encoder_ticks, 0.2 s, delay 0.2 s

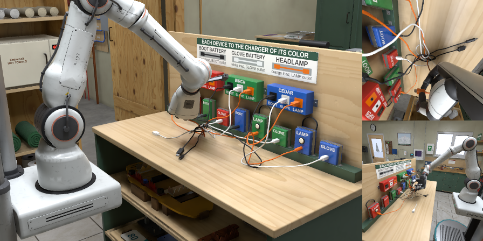R joints 5 14 119 49 63 51, 622 181 158, 43 90 -6, -12 -1 -99, 0, tips 24 52 154, 26 79 157, 9 64 89, -15 61 80, -31 59 73. Torso joints 517. Base. Camera -312 -1111 570, 55 78 -30, 81 -58 -2
2108,2202,3404,2602,2769,2634,0,24,52,154,26,79,157,9,64,89,-15,61,80,-31,59,73,517,0,0,2048

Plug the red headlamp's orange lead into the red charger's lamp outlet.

2095,2216,3354,2576,2779,2682,0,28,75,142,31,56,142,9,63,90,-15,61,80,-31,59,72,517,0,0,2048
